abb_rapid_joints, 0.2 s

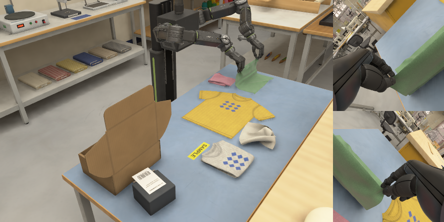R joints 112 37 -117 104 62 -52 72, 594 -109 119, 11 2 -99, 98 17 11, 0, tips 10 39 104, 19 46 107, 2 39 106, -10 39 102, -23 40 91. L joints 112 37 -116 104 61 -55 75, 595 120 120, 10 -1 -99, -99 9 -10, 0, tips 13 -36 103, 18 -48 105, 3 -46 104, -10 -41 102, -24 -44 92. Torso joints 616. Base. Camera 1308 -1591 882, -56 63 -55, 76 64 -4
T_ROB_R: MoveAbsJ [111.9,36.8,-116.6,103.8,61.5,-51.8,71.6], vmax, fine, tool0;
T_ROB_R: g_MoveTo 0.0;
T_ROB_R: Set_thumb [10.4,39.1,104.5];
T_ROB_R: Set_index [19.5,46.0,106.6];
T_ROB_R: Set_middle [1.9,39.1,105.8];
T_ROB_R: Set_ring [-10.4,38.5,102.4];
T_ROB_R: Set_little [-23.2,40.1,91.5];
T_ROB_L: MoveAbsJ [111.7,37.2,-116.2,103.9,60.8,-55.3,75.4], vmax, fine, tool0;
T_ROB_L: g_MoveTo 0.0;
T_ROB_L: Set_thumb [13.4,-35.9,103.0];
T_ROB_L: Set_index [17.5,-48.1,105.2];
T_ROB_L: Set_middle [3.4,-46.0,104.5];
T_ROB_L: Set_ring [-10.3,-41.4,102.1];
T_ROB_L: Set_little [-23.6,-43.9,91.6];
Set_torso [616.0];
Set_base [0.0,0.0,0.0];

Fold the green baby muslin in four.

T_ROB_R: MoveAbsJ [110.5,34.9,-118.3,100.3,62.9,-49.7,70.2], vmax, fine, tool0;
T_ROB_R: Set_thumb [14.6,58.3,96.5];
T_ROB_R: Set_index [16.5,32.1,101.1];
T_ROB_R: Set_middle [3.8,33.1,102.3];
T_ROB_R: Set_ring [-10.3,39.3,102.4];
T_ROB_R: Set_little [-23.2,40.0,91.5];
T_ROB_L: MoveAbsJ [110.3,35.5,-117.8,100.8,61.3,-52.9,74.9], vmax, fine, tool0;
T_ROB_L: Set_thumb [14.3,-48.5,97.7];
T_ROB_L: Set_index [16.9,-38.0,101.2];
T_ROB_L: Set_middle [3.6,-42.2,102.6];
T_ROB_L: Set_ring [-10.4,-41.4,102.1];
T_ROB_L: Set_little [-23.5,-43.9,91.6];
Set_base [0.2,0.0,0.0];
